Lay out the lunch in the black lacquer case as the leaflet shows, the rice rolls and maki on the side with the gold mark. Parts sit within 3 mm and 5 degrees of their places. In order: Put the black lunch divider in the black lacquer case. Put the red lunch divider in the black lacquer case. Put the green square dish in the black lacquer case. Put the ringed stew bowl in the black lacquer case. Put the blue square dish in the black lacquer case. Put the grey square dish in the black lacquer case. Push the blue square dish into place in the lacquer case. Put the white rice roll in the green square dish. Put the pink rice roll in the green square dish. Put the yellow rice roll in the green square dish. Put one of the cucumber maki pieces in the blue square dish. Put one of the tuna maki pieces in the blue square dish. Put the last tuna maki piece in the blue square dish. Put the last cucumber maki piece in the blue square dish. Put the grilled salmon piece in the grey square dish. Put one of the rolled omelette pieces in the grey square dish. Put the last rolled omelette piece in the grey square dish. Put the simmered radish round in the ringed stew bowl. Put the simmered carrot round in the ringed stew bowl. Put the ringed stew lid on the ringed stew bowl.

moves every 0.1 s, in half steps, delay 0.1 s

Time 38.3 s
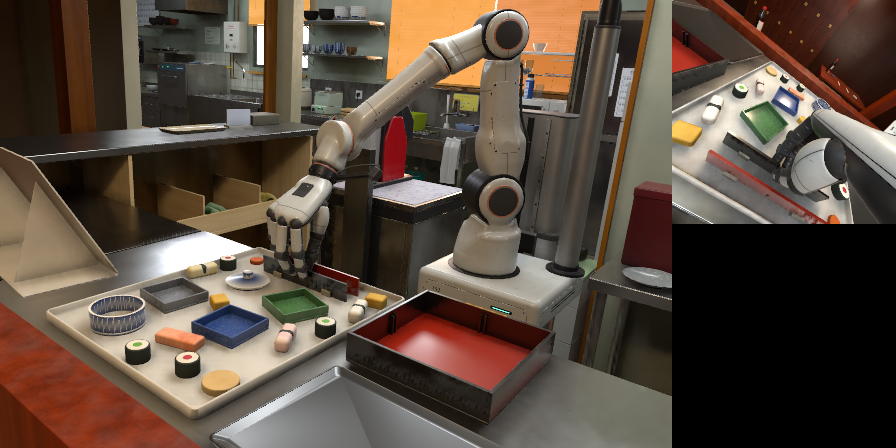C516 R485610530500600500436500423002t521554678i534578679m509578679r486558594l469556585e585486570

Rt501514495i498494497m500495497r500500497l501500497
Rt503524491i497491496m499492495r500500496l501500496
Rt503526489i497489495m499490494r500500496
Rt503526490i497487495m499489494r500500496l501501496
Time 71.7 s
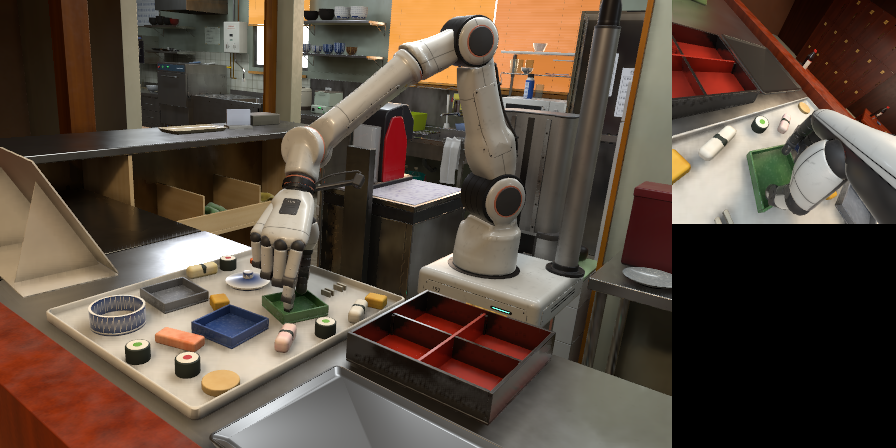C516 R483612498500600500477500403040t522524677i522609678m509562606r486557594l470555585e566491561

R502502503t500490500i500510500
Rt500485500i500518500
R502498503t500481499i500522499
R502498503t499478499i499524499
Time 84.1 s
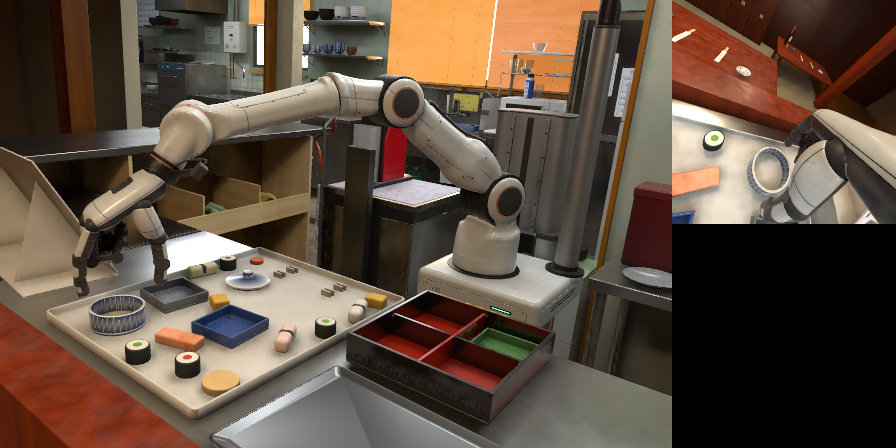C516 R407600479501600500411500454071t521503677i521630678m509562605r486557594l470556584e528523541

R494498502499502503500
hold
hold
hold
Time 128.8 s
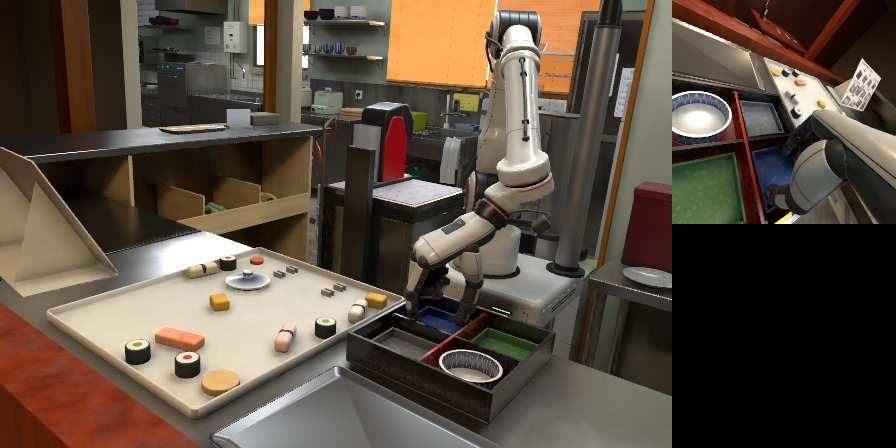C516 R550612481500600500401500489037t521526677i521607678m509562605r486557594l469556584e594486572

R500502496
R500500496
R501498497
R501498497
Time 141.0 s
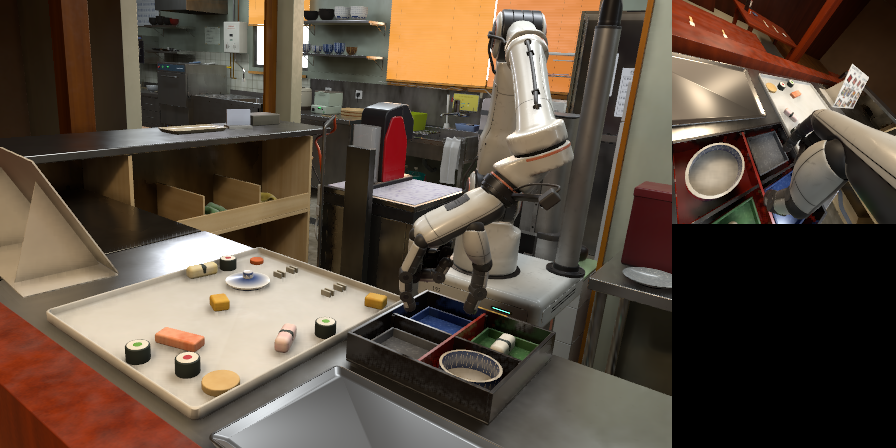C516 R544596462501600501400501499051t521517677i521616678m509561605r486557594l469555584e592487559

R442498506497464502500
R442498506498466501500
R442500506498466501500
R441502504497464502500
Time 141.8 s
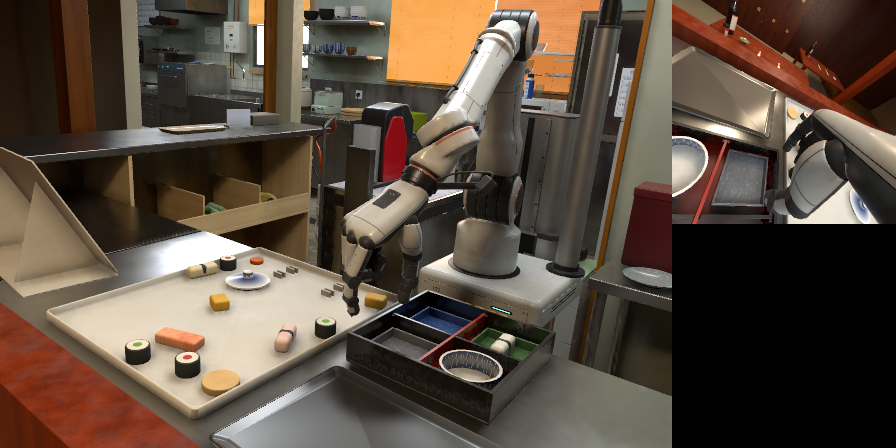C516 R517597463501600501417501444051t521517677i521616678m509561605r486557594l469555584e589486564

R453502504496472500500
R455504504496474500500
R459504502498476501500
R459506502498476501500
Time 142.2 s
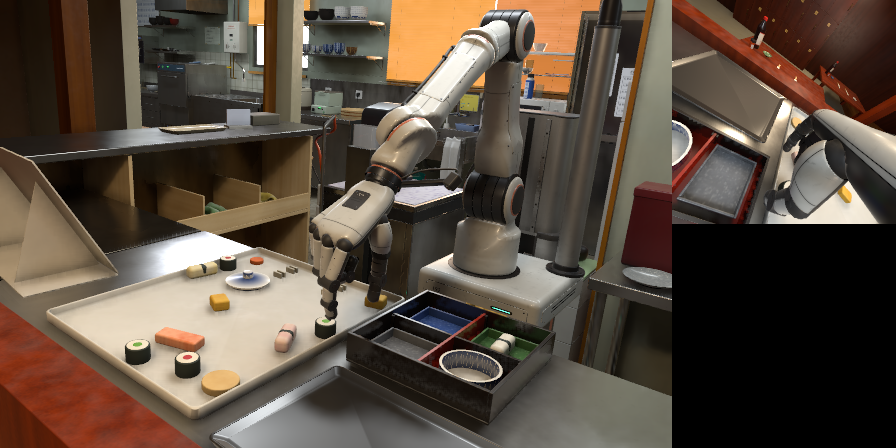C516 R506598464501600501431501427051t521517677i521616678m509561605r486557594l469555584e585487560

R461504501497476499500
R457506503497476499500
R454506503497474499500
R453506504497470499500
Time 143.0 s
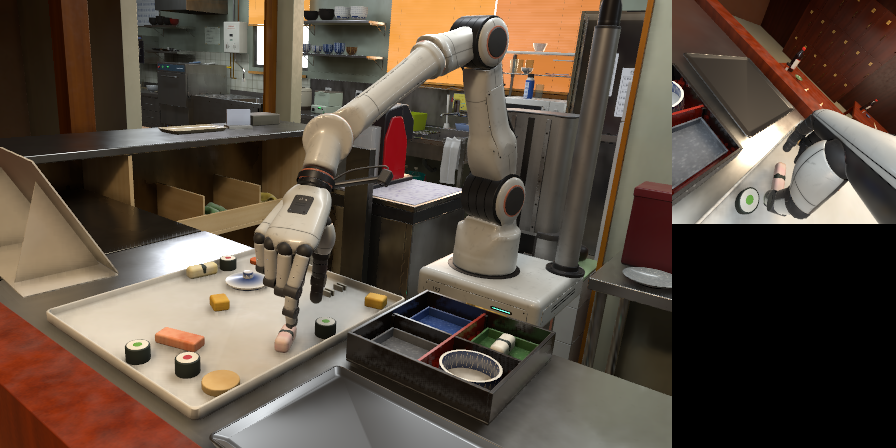C516 R487601464500600500466500406051t521517677i521616678m509561605r486557594l469555584e569491552

R467504504499480498500
R481502503498488501500
R492500503498496501500
hold
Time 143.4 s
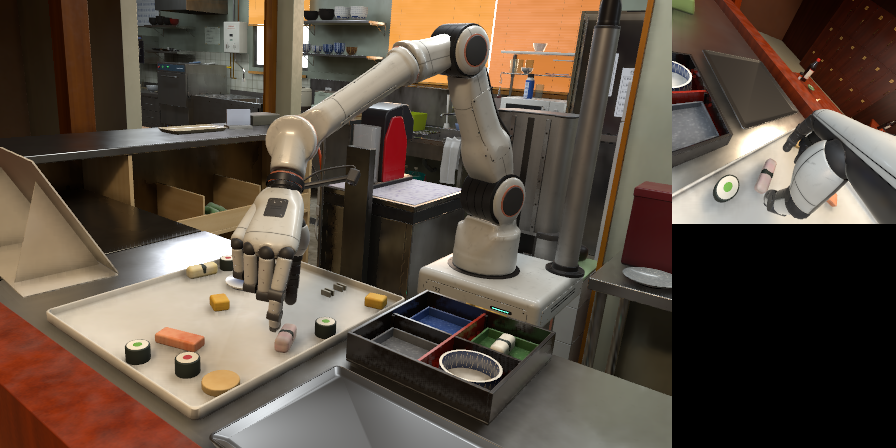C516 R479602464500600500482500402051t521517677i521616678m509561605r486557594l469555584e560495549

R501500502500500500500
hold
hold
hold
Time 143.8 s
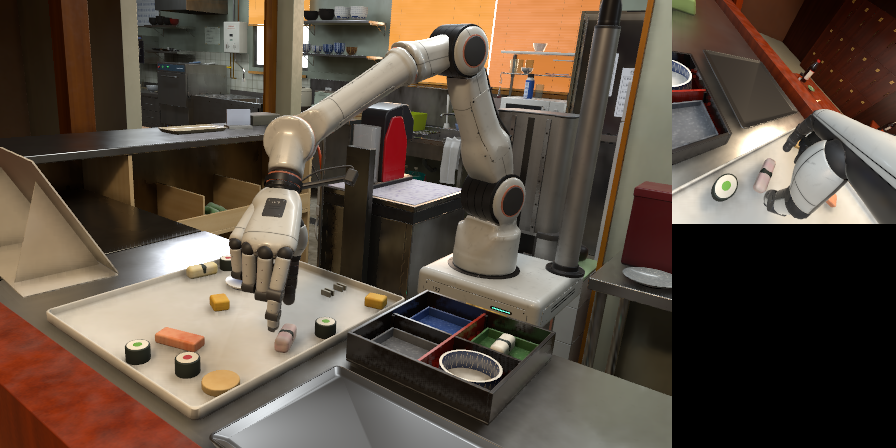C516 R479602464500600500482500402051t521517677i521616678m509561605r486557594l469555584e559496549

hold
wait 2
R508512502500498500500
R514526503
R511532503
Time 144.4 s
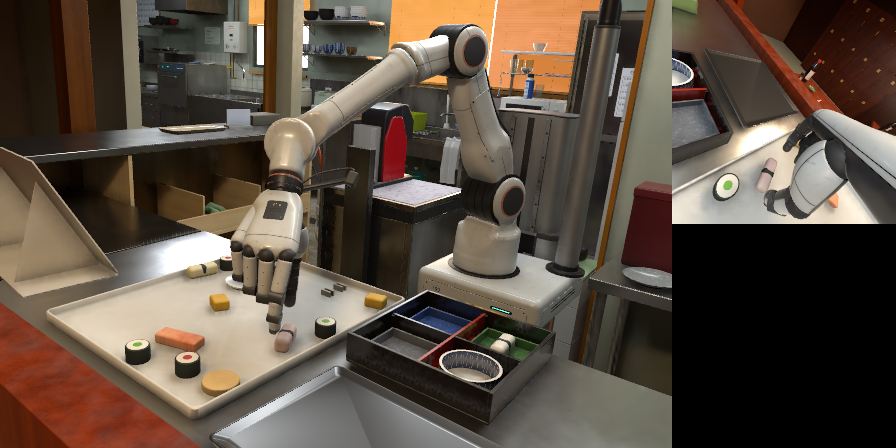C516 R480604464500600500483500401051t521517677i521616678m509561605r486557594l469555584e559496549

R504528502
R501526502
R501522502
R502514503
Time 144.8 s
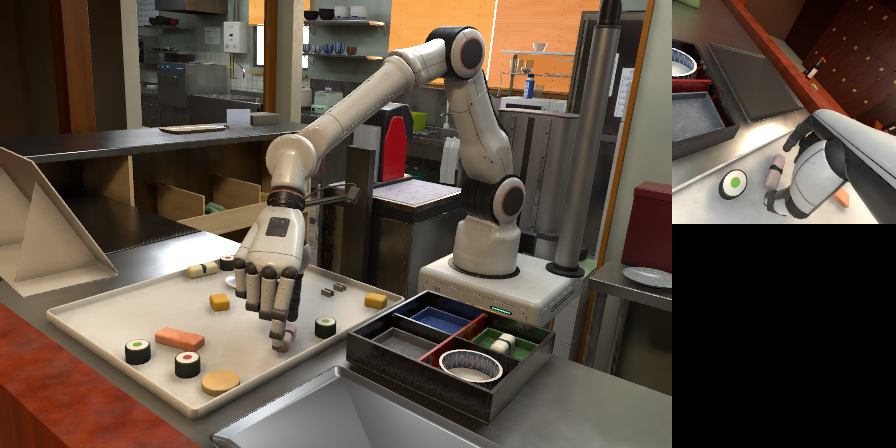C516 R480611464500600500483500401051t521517677i521616678m509561605r486557594l469555584e557497547

hold
hold
Rt500505500i500497500
Rt500511500i500492500
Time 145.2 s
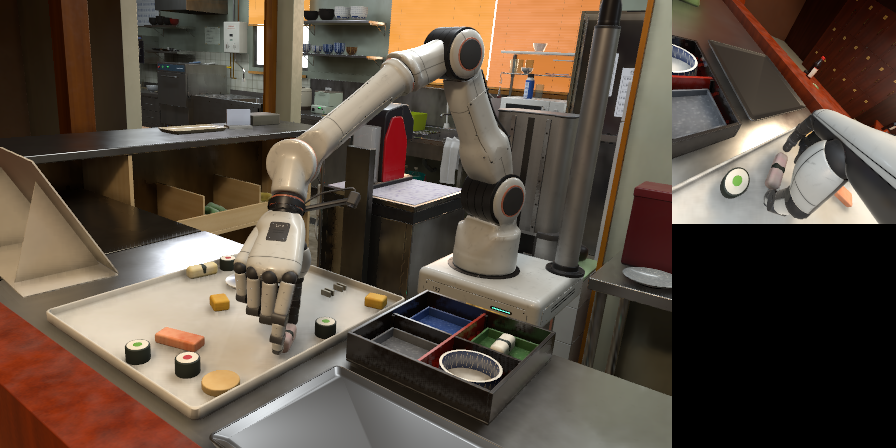C516 R481612465500600500483500401050t521517677i521616678m509561605r486557594l469555584e557497547

Rt500513500i500488500
Rt501504500i500493500
Ri501497499m500500499r500500499l501500499
Rt501503499i501497499m500500496r500500496l501501496
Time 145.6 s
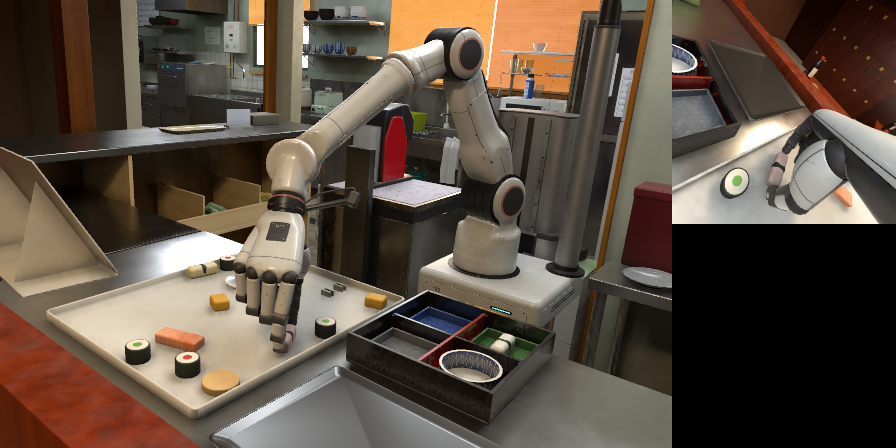C516 R481612465500600500483500401040t521524677i521609678m509561605r486557594l469555584e557497547

Rt500507499i501495500m500499495
Ri500495500m500500495r500500496l501501496
Rm500500495r500500496l500501497
Rm500500496r500500496l500501497
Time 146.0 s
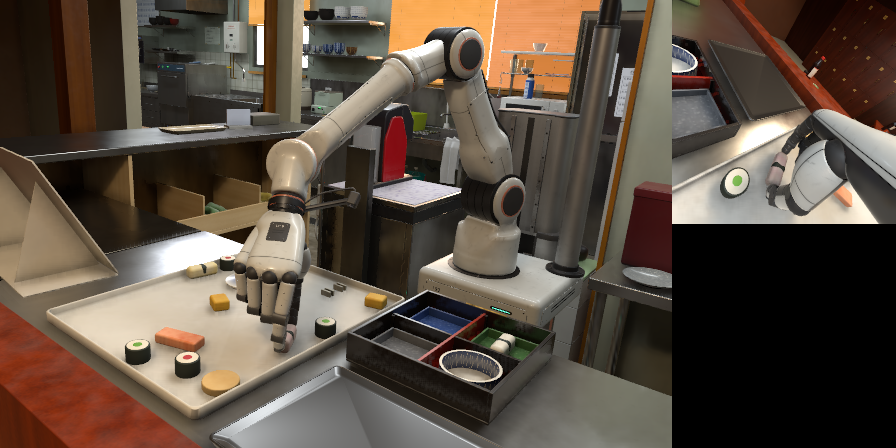C516 R481612465500600500483500401038t521525677i522609678m509561599r486557589l470557579e557497547

Rm500501496r500501496l500501497
R501494502
R503474501i500494499m500501498r500502498
R507454500
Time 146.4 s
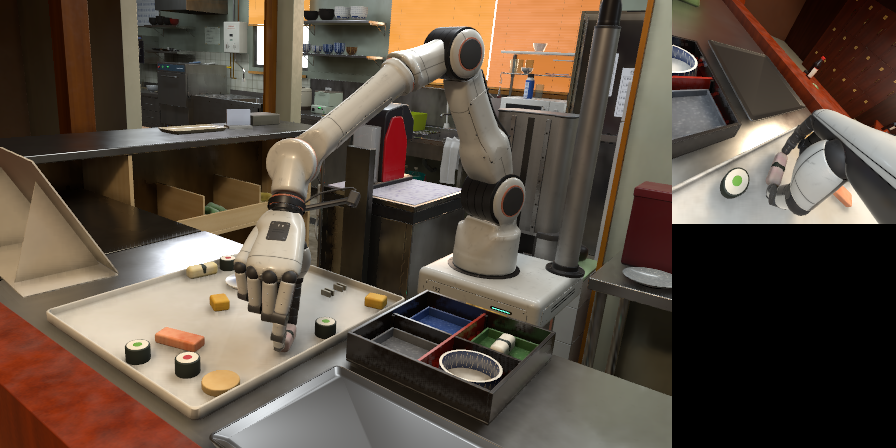C516 R481612465500600500483500401037t521526676i521608678m509562595r486558585l470558576e557497547

R532448499501504502500
R562456497503508501500
R586466493504512500500
R597476493503514498500t500506499i501496500
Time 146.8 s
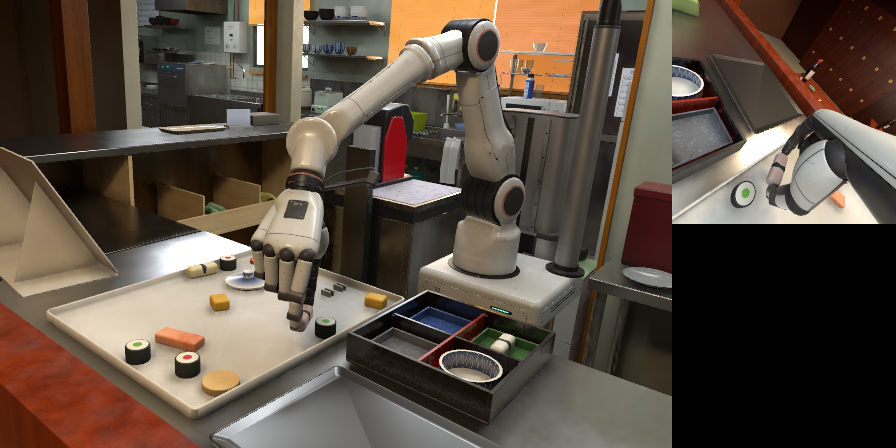C516 R490602464500600500479500402037t521526677i521607678m509562594r486559584l470558576e565493551

R602482493503516498500
R600482494503516498500
R599484492503514498500
R599486492503514498500
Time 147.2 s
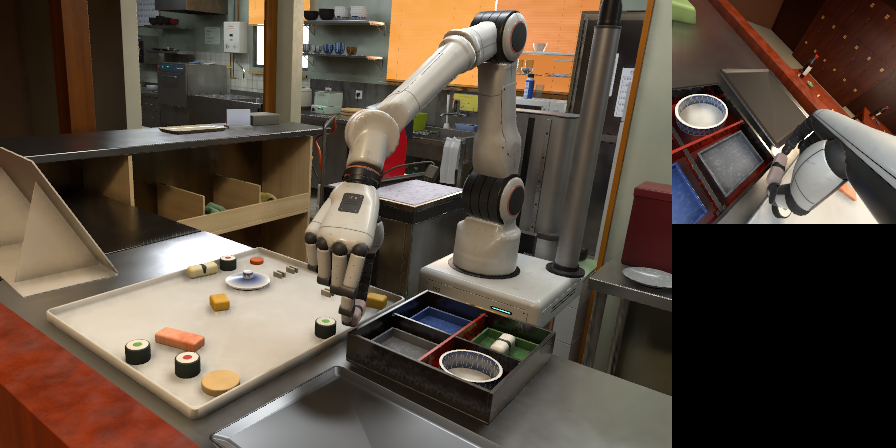C516 R514597462501600502466503406035t521528676i522607678m509562594r486559584l470558576e584487561

R600490494503514498500
R600492494503516498500
R600494494505516497500t500504500i500495500
R597496493505516497500
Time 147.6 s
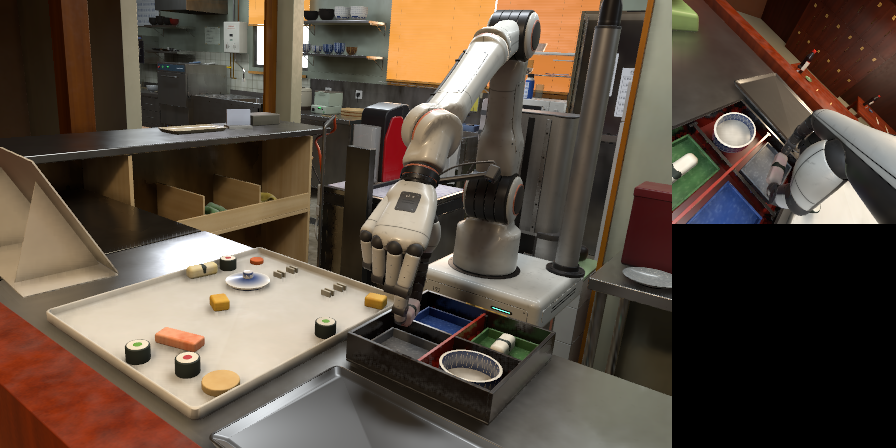C516 R534596460502600504456504410035t521528676i522607678m509562594r486559584l470558576e592486568

R597500493502516496500
R599504492502516496500
R597506493502514496500
R596506491502514496500
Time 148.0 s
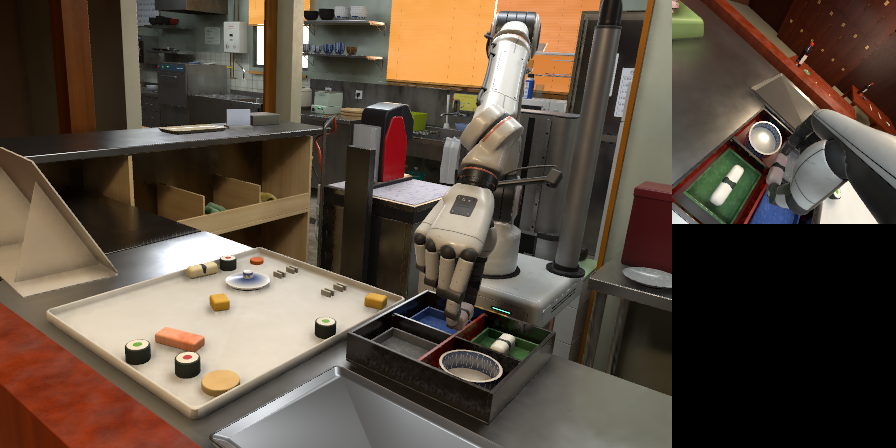C516 R556596459504600506446507416035t521528676i521606678m509562594r486559584l470558576e595486575

R587506492502514496500
R577506494502512496500
R559504496502510496500
R540502496502506496500t501506499i501494499
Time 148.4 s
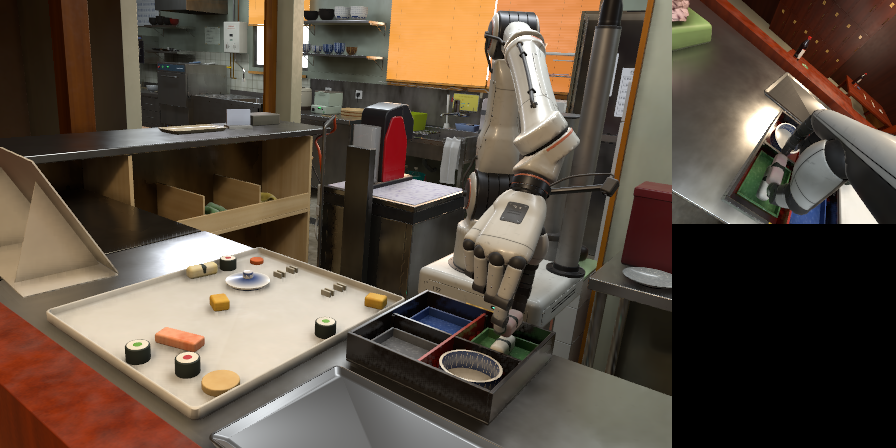C516 R575598457505600506438508422035t521528676i521606678m509562594r486559584l470558576e594486576

R518502498
R506500501
hold
hold
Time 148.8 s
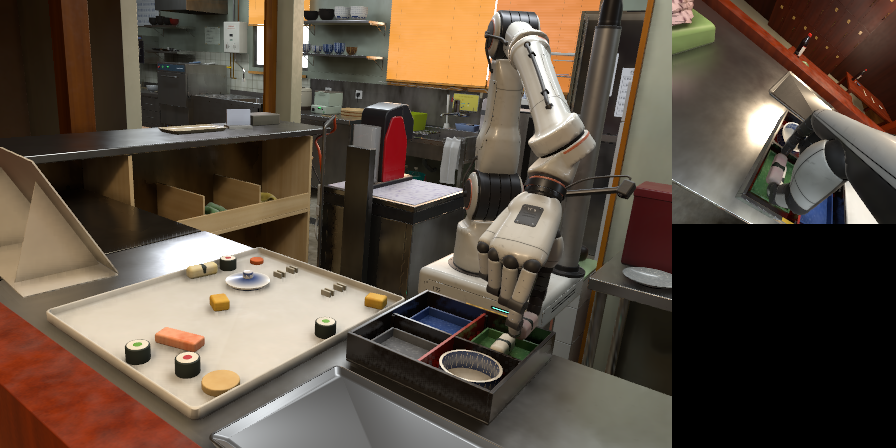C516 R579598457506600507437510423034t521528676i522605678m509562594r486559584l470558576e594486574

hold
hold
hold
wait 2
R498516501500502500500
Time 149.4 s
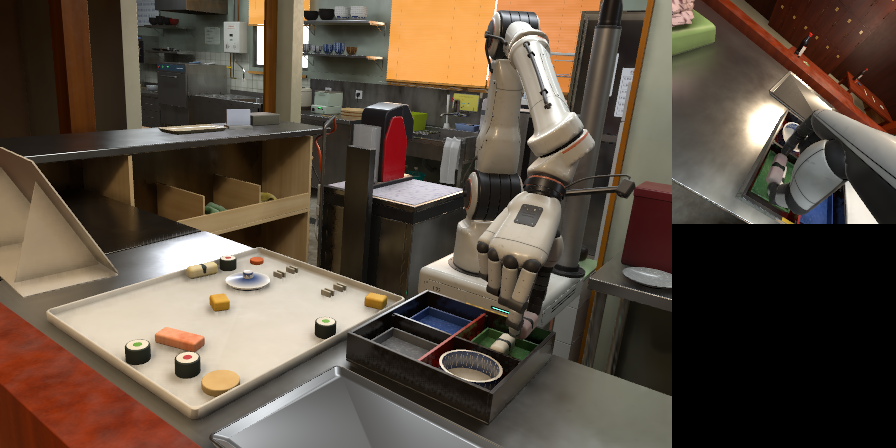C516 R579598457507600507437510423034t521529676i522605678m509562594r486559584l470558576e594486574

R497532499
R498538501
R498530501
R499522503
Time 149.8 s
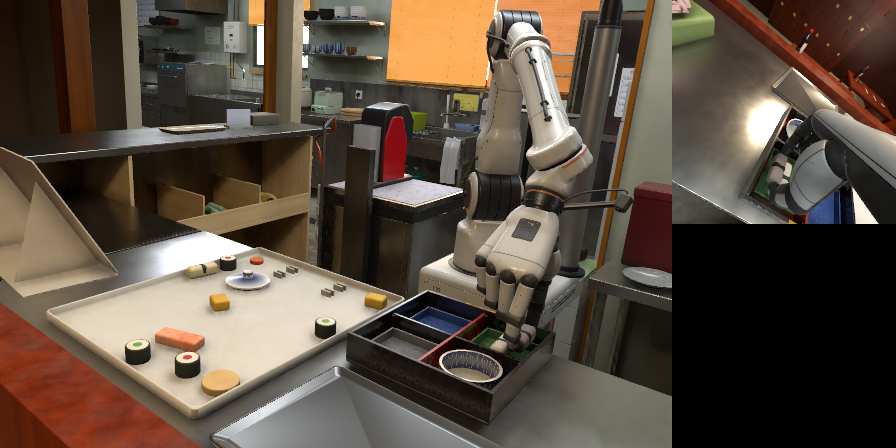C516 R579606456507599508436510423033t521529676i522605678m509562594r486559584l470558576e594486570

R499516503
hold
R498500501
hold
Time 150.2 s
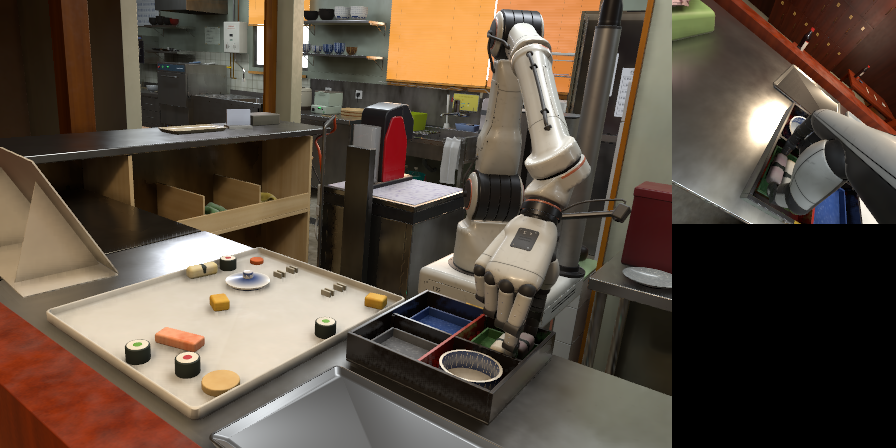C516 R579608456507599507436510423033t521529676i522605678m509562594r486559584l470558576e594486568

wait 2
Rt500502500i500497500
Rt500500501i500499500
Rt500499500i500501500
Rt500499500i500502500
Rt500498499i500503500
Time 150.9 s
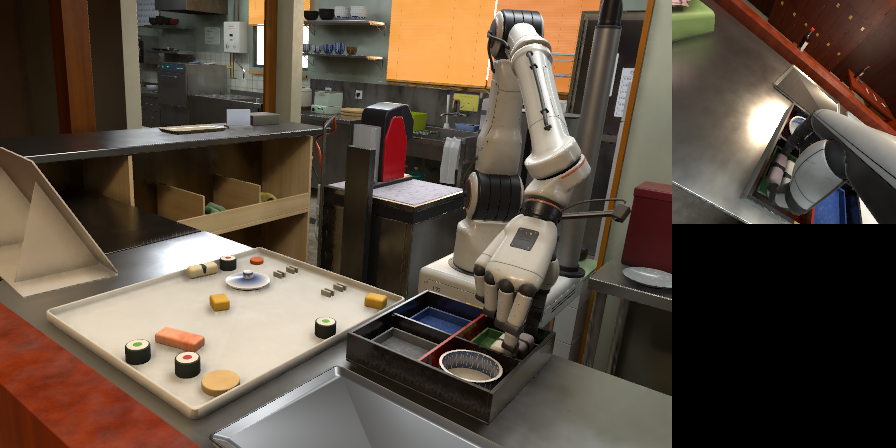C516 R579608456507599507436510424036t521527677i522606678m509562594r486559584l470558576e594486568

Rt500497500i500503500
Rt500495500i500504500m500499504r500499503l500499502
Rm500499508l500498506
Rm500500508
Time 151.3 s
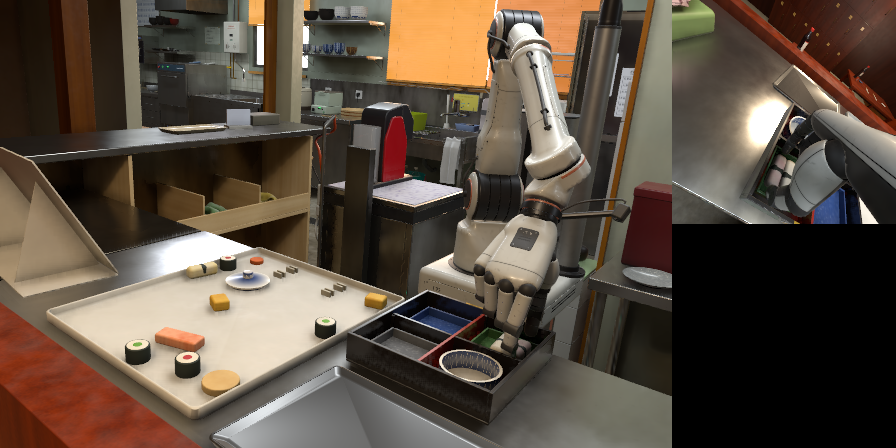C516 R579608456507599507436510424041t521523676i522610678m509562597r486558586l469557577e594486568

Rm500500506r500500503l501499505
R499500503
Rm499500502r500500503l501500502
Rr499500503l500500502
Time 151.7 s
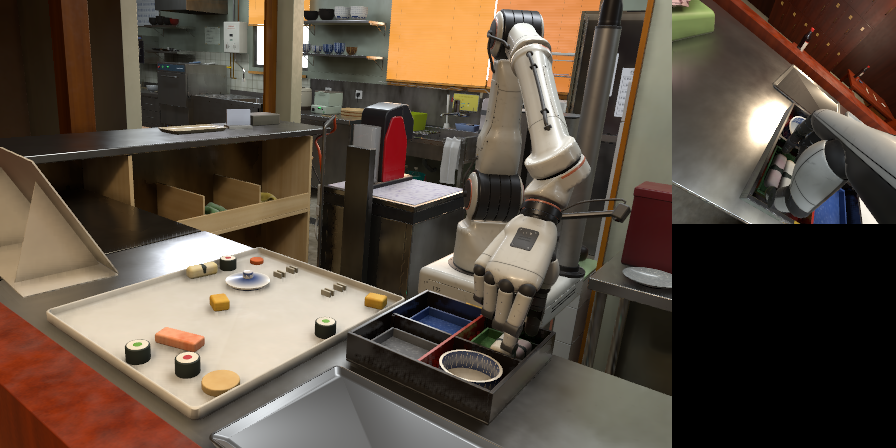C516 R579608457507599507436510423043t521522676i522611678m509561604r486558589l470555583e594486568

Rl500500501
Rm500500501r500500503
R498486501r500499502
R498462501
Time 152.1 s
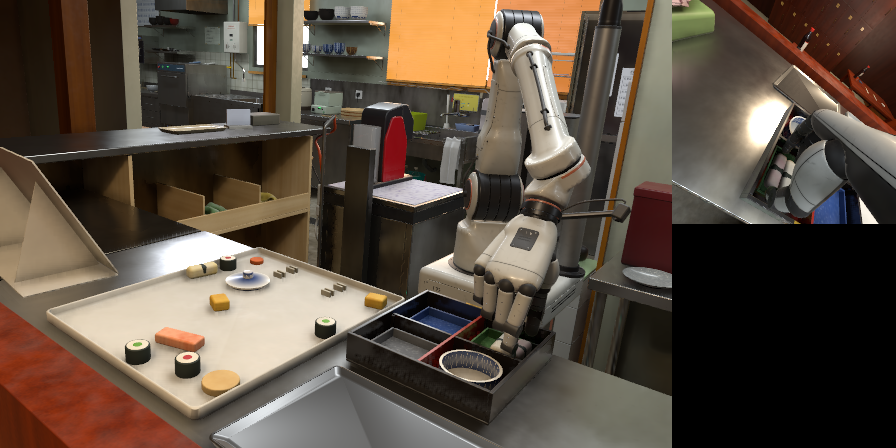C516 R579608457507599507436510424043t521522676i522611678m508562605r486558593l469555585e594486569

R485446510500504500500t500506500i500494500
R459444526501514502500t500512500i500489500
R433456540499522503500t500512500i500488500
R418474550498528501500t500511500i500488500
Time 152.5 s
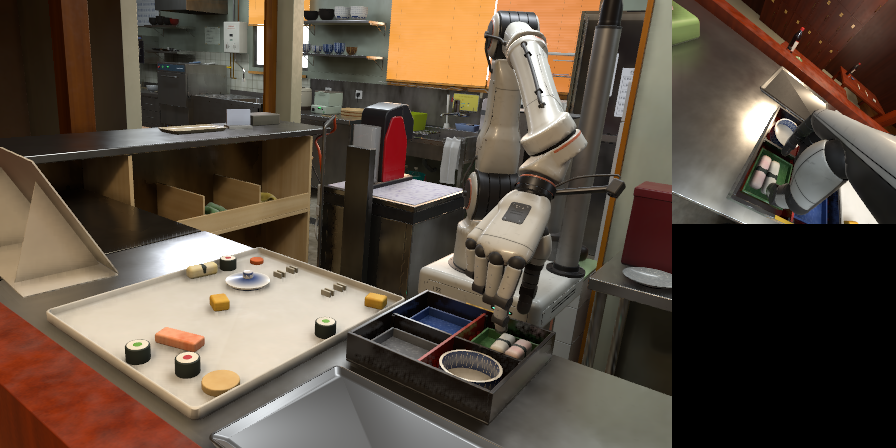C516 R573597460507600506431509428031t521530677i522604678m509561605r486557593l469555585e594486575

R414490552501530502500t500501500i500497500m500500499
R419502548502528503500t500504499i500495499m500500496r500500496l501501497
R433506540502522503500t500502500i499497500m500501500r500500501l501500500
R451506531501518502500t500501500i499497500m500500501r500500501
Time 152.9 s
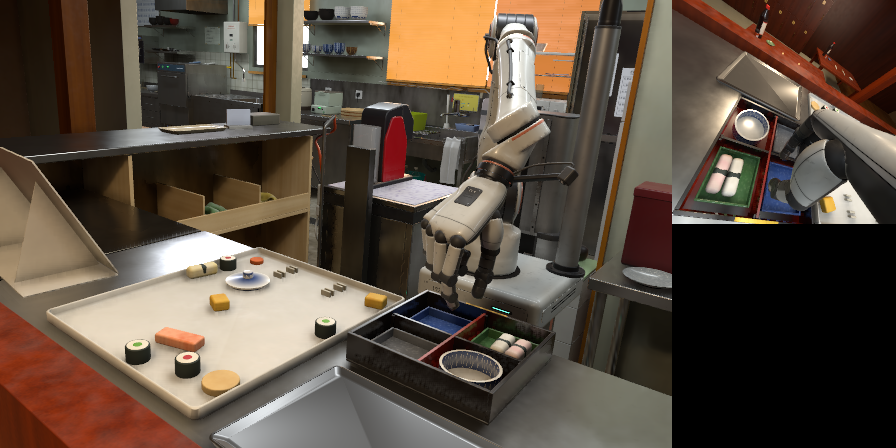C516 R555595470508600504418509444021t521536676i522595678m509562603r486557591l470556583e596487582

R468504520500512504500t500503500i500496499m500500498r500501498l500500499
R486502509t500499500i500499500m500500501r500500501l500500501
Rt500503499i500496499m500500501r500500499l500500499
Rt500501500i499502500m500500503r500500502l501500501
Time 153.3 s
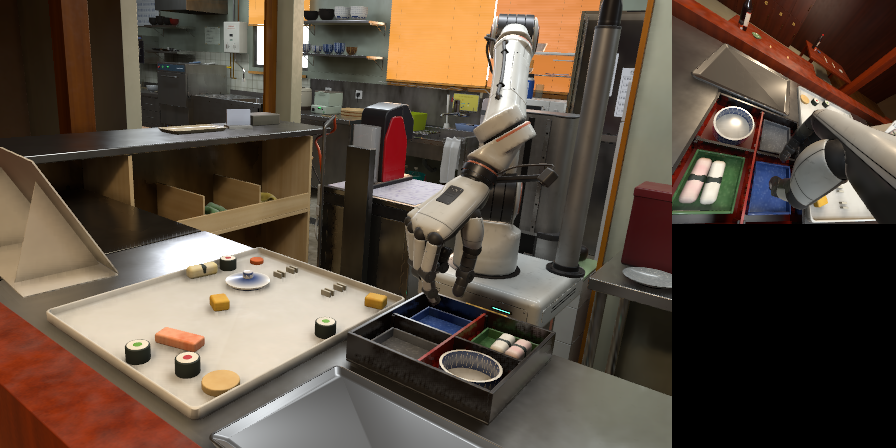C516 R550596473507600503414508450018t521538676i522593678m509561604r486557593l470555584e597487583

Rt500502500i500498500m500501500
Rt500503500i500497500m500500496r500500497l501501497
Rt500499500i500501500m500500501r500500501l500500501
hold
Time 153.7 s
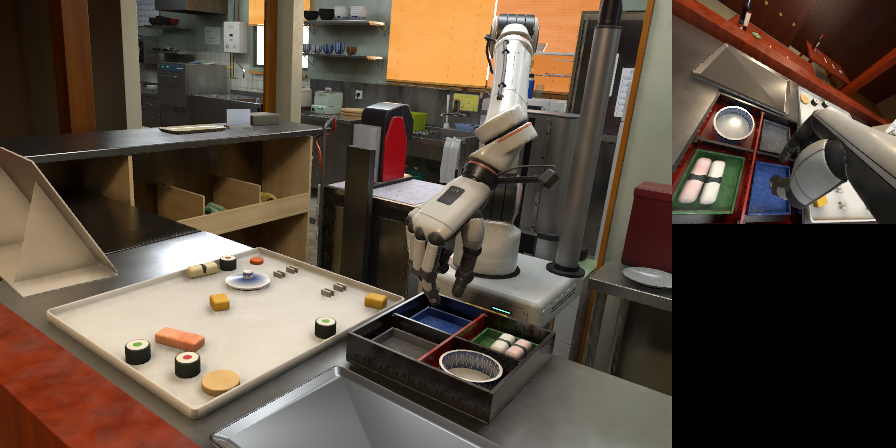C516 R550596473506600504414507450014t522541676i522591678m509562602r486557591l470556582e597487583

Rt500498501m499500503
hold
R506502498500496500500
R521506492498488501500
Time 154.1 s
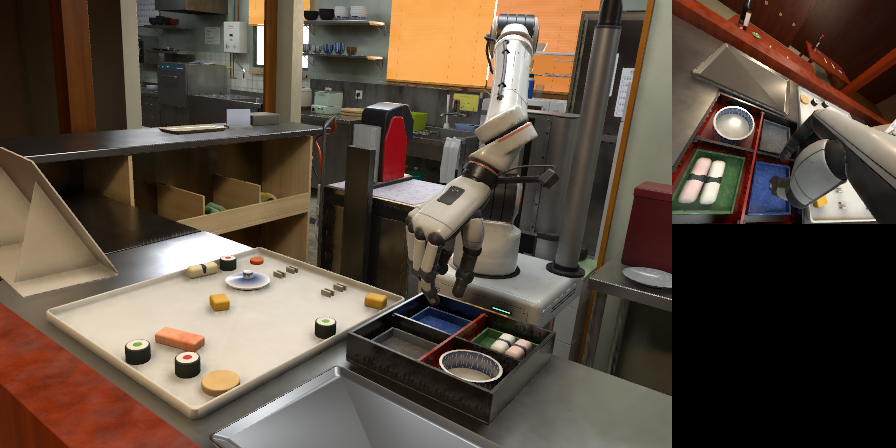C516 R550596473506600504414507449018t521539677i522594678m508562606r486557594l470556585e597487583

R536510487497480502500
R550516482496474505500
R554522480496470505500i501500501
R553526479495470503500m499500500
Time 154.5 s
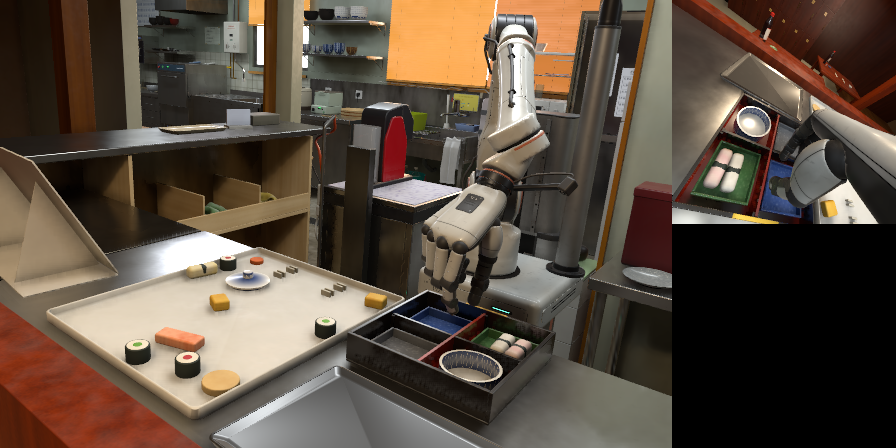C516 R559599469502600503423504436018t521539677i522594678m508562606r486557594l470556585e596487584

R544524484494474502500
R531518490496480500500
R520512494497488499500
Rm499500500
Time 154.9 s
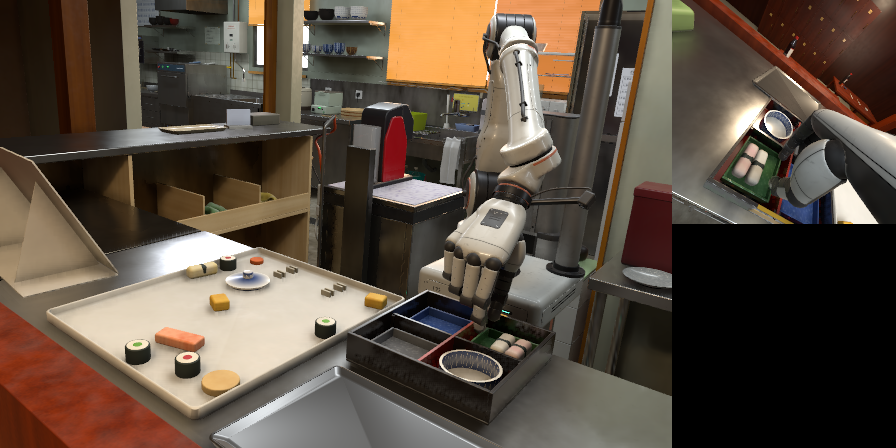C516 R567604466500600501436500423018t521539677i523594679m508562606r486557594l470556585e595487583

R500502500499498498500
hold
Ri501500500
R499498503
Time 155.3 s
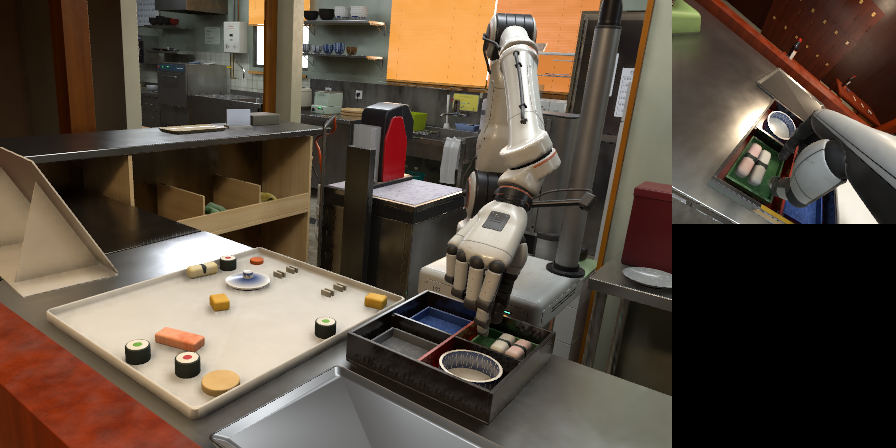C516 R568604466500600500437500422018t521539677i523594679m507562606r486557594l470556585e595487582

hold
Ri500501499m499500500
hold
hold
hold
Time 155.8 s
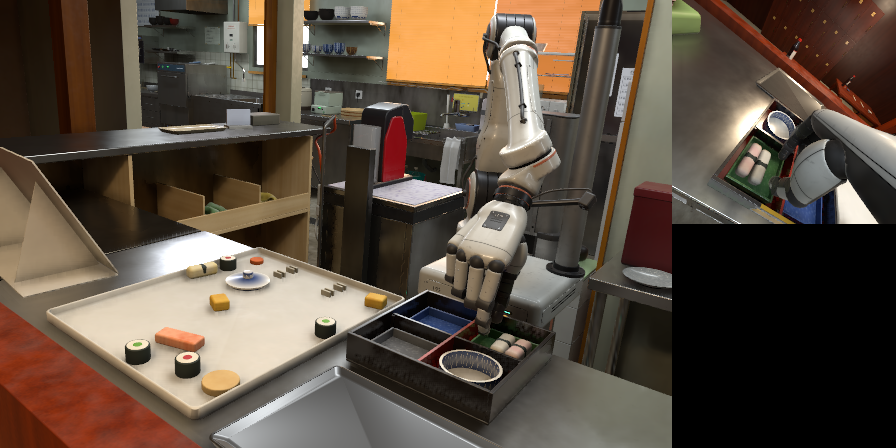C516 R568604466500600500437500422018t521539677i525594678m506562606r486557594l470556585e595487583

R500516500
R500534500m499500500
R500536500
R500524500i501500500
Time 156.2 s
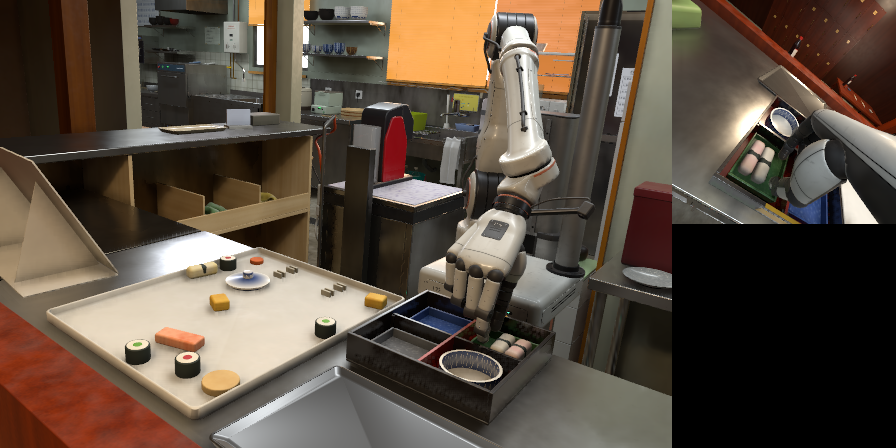C516 R568609466500600501437501422018t521539677i525594678m506562606r486557594l470556585e595486580

R501516502m499500500
R502508499498500501500
R502502499m499500500
R503500498
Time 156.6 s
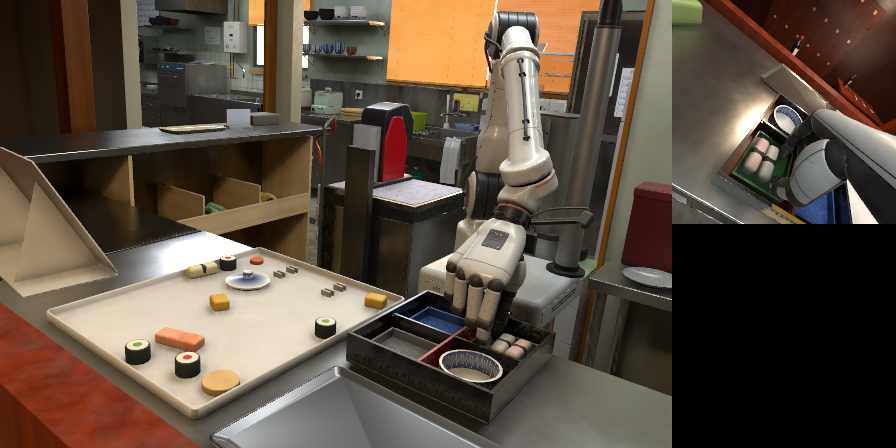C516 R568612465500600500437500422018t521539677i526594678m505562606r486557594l470556585e594486577

Ri499504500
Rt500504499i498501500m501500498r500500498l501500498
Rm502500496r500500496l501500496
Ri498499500m502499495r500500496
